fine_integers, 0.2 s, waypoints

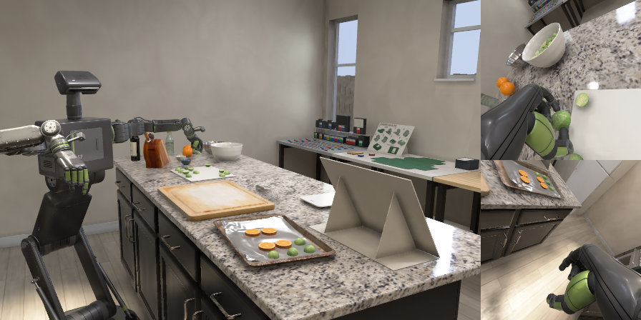R 424 -281 173, 0 -1 -100, 100 0 0, 30, tips 15 15 125, 15 78 125, 7 44 74, -9 41 66, -21 39 60. L 19 844 95, 1 -1 -100, 18 -98 1, 18, tips 17 -23 107, 17 -68 108, 6 -43 66, -10 -41 59, -22 -41 54. Base. Camera 1676 -1127 534, -55 81 -18, 83 56 0
42394,-28107,17257,22152,22218,-83,3026,1549,1547,12490,1532,7758,12546,656,4388,7432,-947,4053,6603,-2103,3865,5987,1883,84442,9477,31187,2794,153,1791,1705,-2286,10682,1708,-6814,10800,643,-4341,6635,-995,-4127,5921,-2176,-4077,5366,0,0,0

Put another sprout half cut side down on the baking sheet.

42463,-28237,17181,22169,22226,-93,3014,1553,1555,12491,1535,7763,12544,654,4414,7367,-950,4060,6597,-2053,3874,5917,1947,84345,9577,31204,2797,119,1427,1680,-2504,10586,1814,-6433,10718,641,-4340,6710,-1004,-4091,5927,-2102,-4039,5442,1646,-945,1
